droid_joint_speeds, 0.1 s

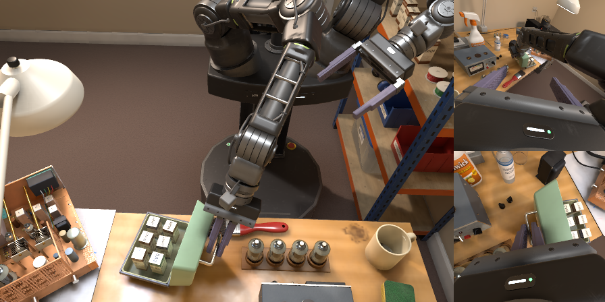R joints -56 82 -77 88 55 38 170, 671 -172 114, 41 -29 -86, -23 -95 21, 13. L joints -15 -19 -22 140 49 44 82, 412 90 350, 42 -78 -46, -83 -53 14, 110. Torso joints 554. Camera 1008 -142 853, -64 -2 -77, -3 100 1

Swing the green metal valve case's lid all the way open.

[0.00, 0.00, 0.00, 0.00, 0.00, 0.00, 0.00, 0.80, 0.00, 0.00, 0.00, 0.00, 0.00, 0.00, 0.00, 0.00, 0.000]
